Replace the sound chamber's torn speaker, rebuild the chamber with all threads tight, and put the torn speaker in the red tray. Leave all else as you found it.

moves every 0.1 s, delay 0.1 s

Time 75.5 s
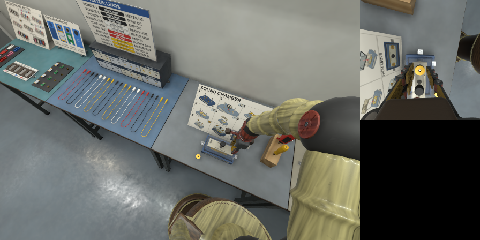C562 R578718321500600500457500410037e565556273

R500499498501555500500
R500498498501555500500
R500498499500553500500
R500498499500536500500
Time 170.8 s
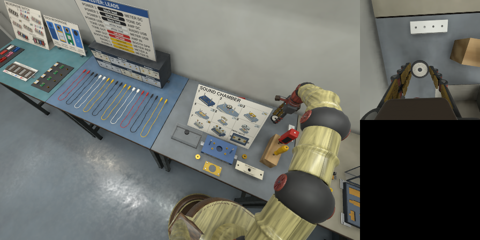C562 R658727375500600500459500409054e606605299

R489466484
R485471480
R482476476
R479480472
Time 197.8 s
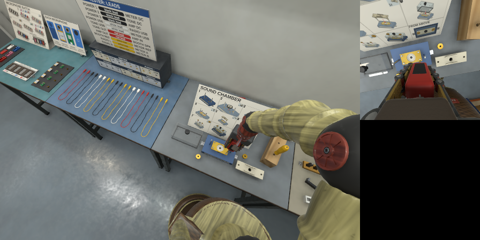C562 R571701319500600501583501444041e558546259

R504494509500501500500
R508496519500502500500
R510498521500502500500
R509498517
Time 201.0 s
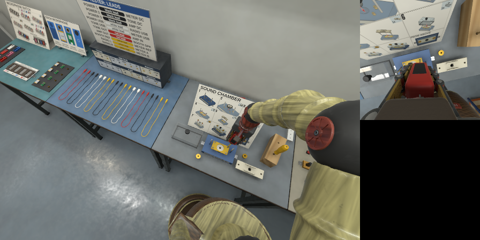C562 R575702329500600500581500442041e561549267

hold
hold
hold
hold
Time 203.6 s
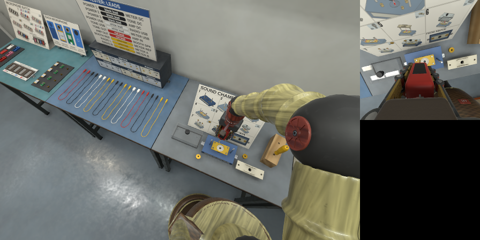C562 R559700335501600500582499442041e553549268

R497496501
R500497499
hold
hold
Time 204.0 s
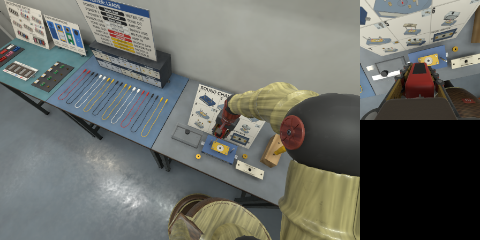C562 R556700336500600500582500442041e552549269

R500499499
R501501499
R501501498
R501501498
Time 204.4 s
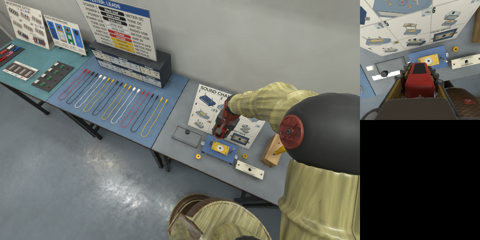C562 R556700336500600500582500442041e552550269

R500503498
R500505497
R500505497
R500506497
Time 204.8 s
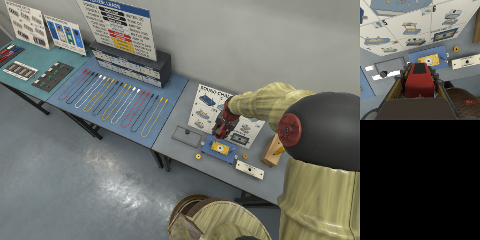C562 R556702337500600500581500442041e552550270

R500507497
hold
R500508497
hold
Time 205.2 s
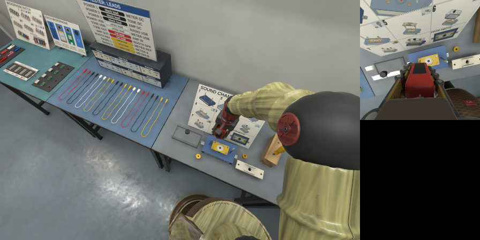C562 R556702337500600500582500442041e552551272

hold
R500508496
hold
R500509496
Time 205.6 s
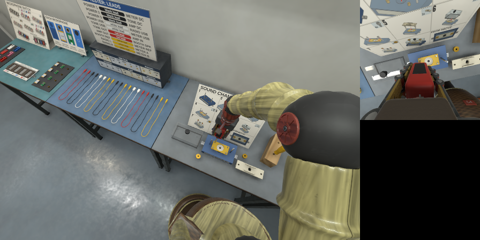C562 R556702337500600500582500442041e552551272

hold
hold
hold
hold
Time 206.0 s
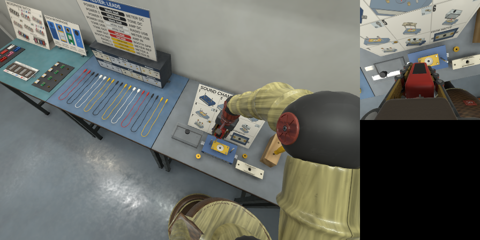C562 R556702337500600500582500442041e552551272

R500509496
hold
hold
hold
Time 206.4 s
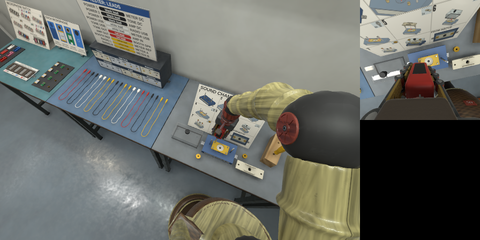C562 R556702337500600500582500442041e552551272

hold
hold
hold
hold
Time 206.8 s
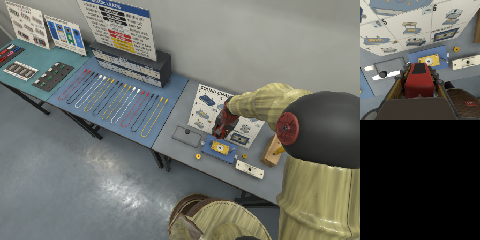C562 R556703337500600500582500442041e552551272

hold
hold
hold
hold
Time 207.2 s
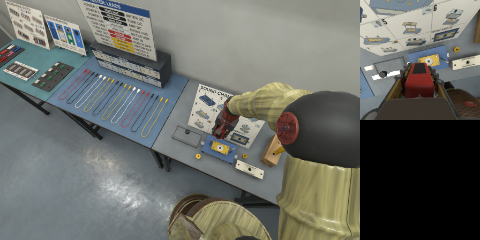C562 R556703337500600500582500443041e552551272

hold
hold
hold
hold
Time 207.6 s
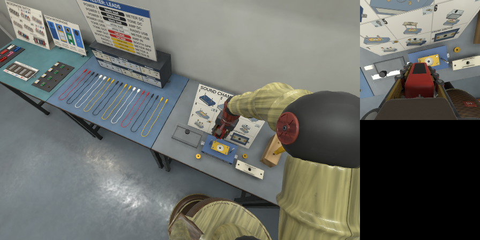C562 R556703337500600500583500444041e552551272

hold
R500502496500501500500
R500498496500500500500
R501494496
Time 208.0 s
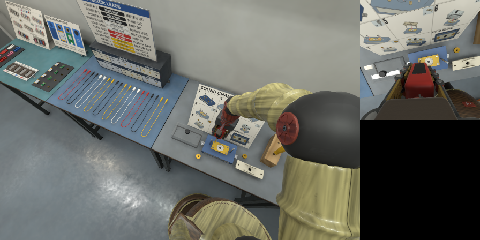C562 R556703337500600500583500444041e552551271

R500491496500500500500
R500488497
R500486496
R496491489499501500500
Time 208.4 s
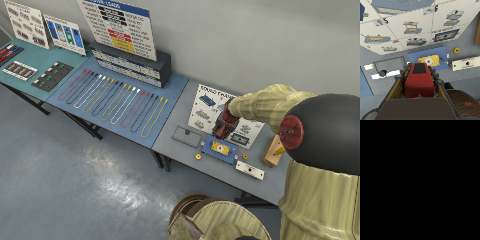C562 R556701335500600501583501445041e552549268

R492498482499502500500
R491499481500502500500
R493497484500502500500
R496497489
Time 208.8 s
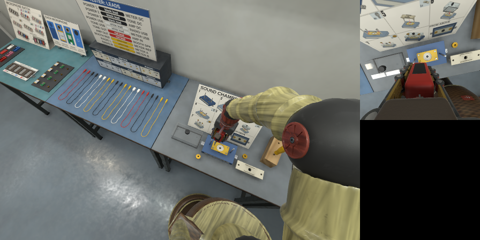C562 R553700330500600500582500443041e551547265

hold
hold
hold
R500500499
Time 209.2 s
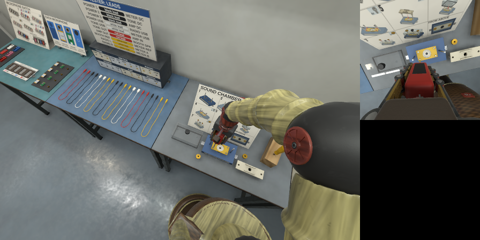C562 R552700328500600500581500442041e550547264

R500501498
R500501498
R500501499
R500503498
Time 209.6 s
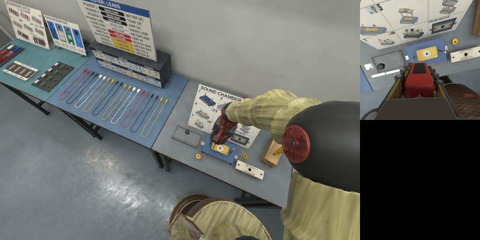C562 R552701328500600500581500442041e550547264

R500505497
R501504497
R501505497
R500506497
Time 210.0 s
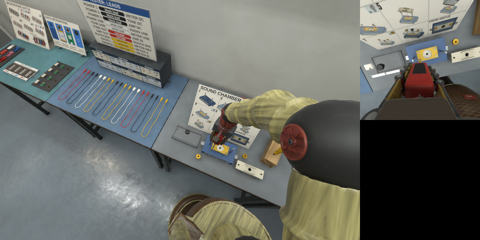C562 R552702328500600500581500442041e551548266

hold
R500507496
hold
hold
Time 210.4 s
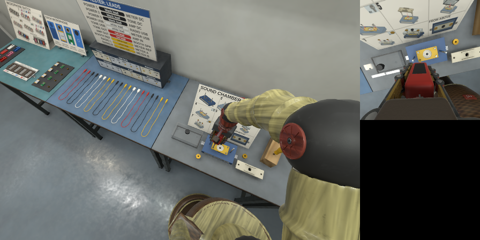C562 R552702329500600500581500442041e550548267

hold
R500507496
R500508496
R501508496500500500500
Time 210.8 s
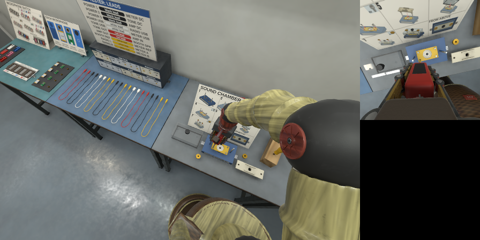C562 R552702329500600500581500442041e550548267

hold
hold
R500508496
hold
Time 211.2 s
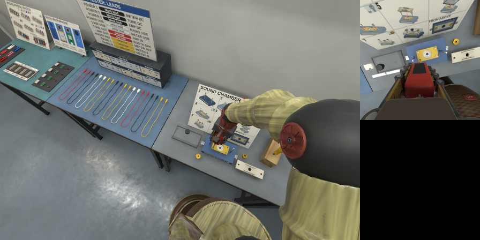C562 R552702329500600500581500442041e551548267

hold
hold
hold
hold
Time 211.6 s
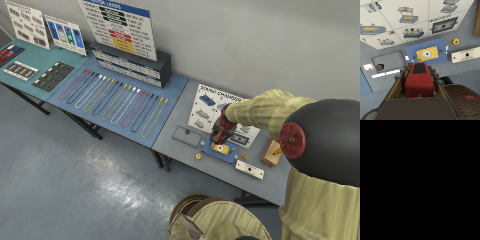C562 R552703329500600500581500442041e551548267

hold
hold
hold
hold
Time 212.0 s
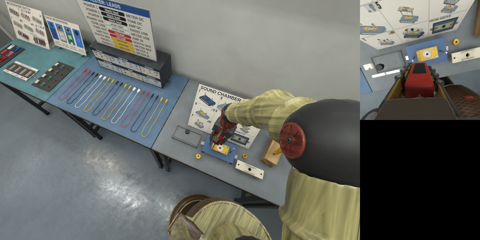C562 R552703329500600500582500442041e551548267

hold
hold
hold
hold
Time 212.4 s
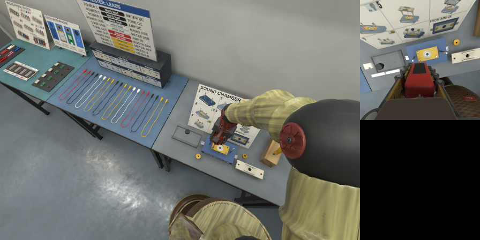C562 R552703329500600500582500443041e550548267

hold
hold
hold
hold
R500502496500501500500
